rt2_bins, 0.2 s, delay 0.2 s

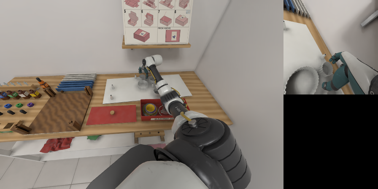R 598 -515 87, 8 -4 -100, 100 -1 8, 73, tips 15 3 124, 24 91 126, 7 91 126, -10 40 66, -22 39 60. Base. Camera 68 -55 608, 51 -43 -75, -63 -78 2

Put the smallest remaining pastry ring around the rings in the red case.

0 134 125 122 132 134 114 60 128 128 128 128 128 128 128 128 128 128 128 128 128 128 128 128 128 128
